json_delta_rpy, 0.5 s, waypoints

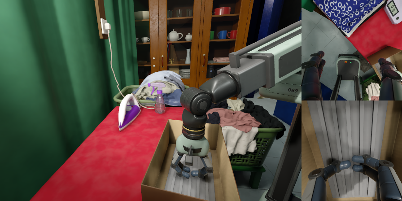R 472 -337 10, 0 0 -100, 56 -83 0, 2, tips 0 -11 130, 12 8 131, -12 8 131. L 668 -39 281, 0 0 -100, 0 -100 0, 126, tips 0 75 145, 12 -74 147, -12 -74 147. Camera 774 -126 386, -57 -75 -34, -79 61 -4

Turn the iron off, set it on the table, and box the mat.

{"right": {"position": {"x": 0.1, "y": -0.6, "z": 36.0}, "rotation": {"roll": 0.0, "pitch": 0.1, "yaw": 0.0}, "grip": 0.37, "thumb": {"thumb_x": 0.0, "thumb_y": -24.1, "thumb_z": 3.0}, "index": {"index_x": 0.0, "index_y": 29.4, "index_z": 7.0}, "middle": {"middle_x": 0.0, "middle_y": 28.9, "middle_z": 6.9}}, "left": {"position": {"x": 0.1, "y": -0.3, "z": 0.0}}}
